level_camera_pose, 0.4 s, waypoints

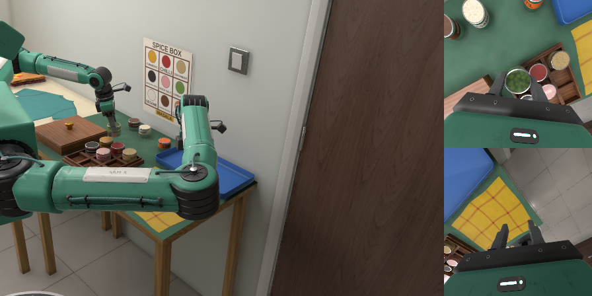R -42 636 1062, 0 100 -1, 35 -1 -94, 44. L -374 703 1463, 21 98 5, 24 0 -97, 53. Camera 814, 4 46 89, 100 -10 0
R490659516500600499535499406044 L406676616521598505524500403053

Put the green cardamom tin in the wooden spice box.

R490659515 L416679579522597503514499401043
